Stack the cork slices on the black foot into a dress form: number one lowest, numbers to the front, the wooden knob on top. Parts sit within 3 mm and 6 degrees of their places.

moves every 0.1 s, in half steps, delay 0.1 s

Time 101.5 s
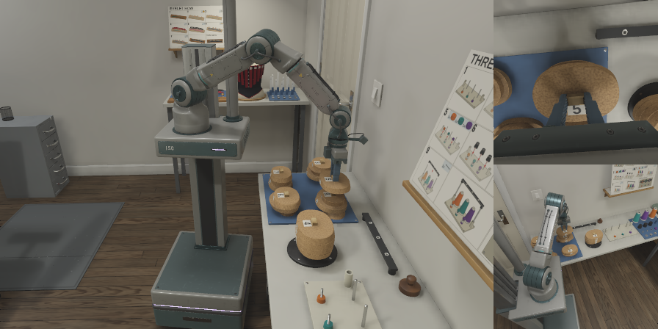C525 R577655544500600500501500400027e511542565

R464470422
R460478413
R458484409
R457488407
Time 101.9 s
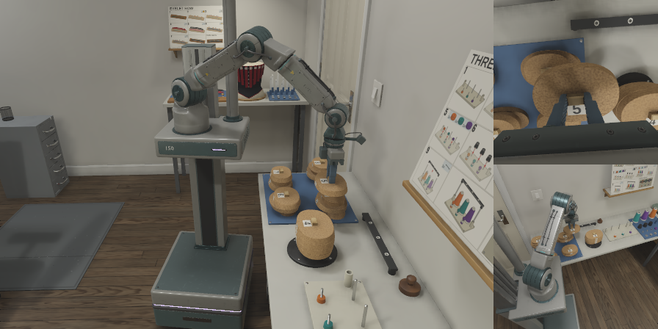C525 R568650526500600500501500400027e504541556

R455490408e472508462
R455494408e474512463
R457498407
R456502406
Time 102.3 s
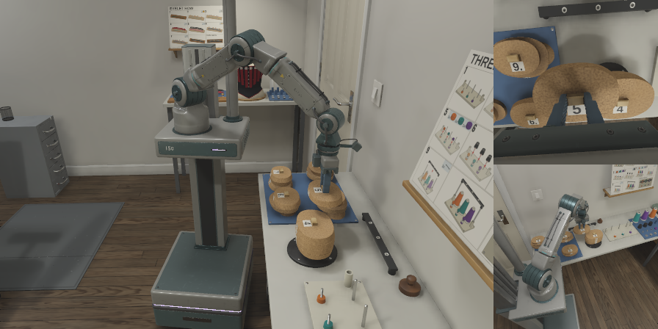C525 R559649506500600500501500400027e498543548

R457508407
R460514419
R466520432
R479522455
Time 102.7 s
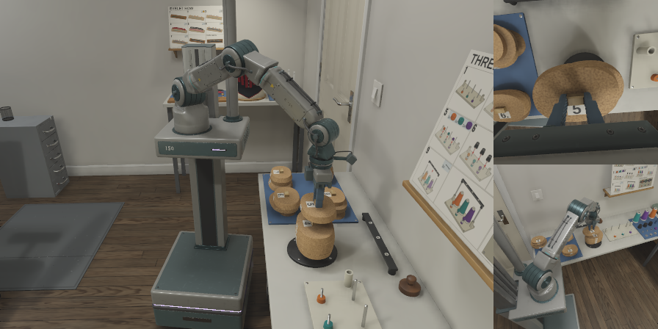C525 R551652489499600500501500400027e493551539

R490520478
R497510493
hold
hold
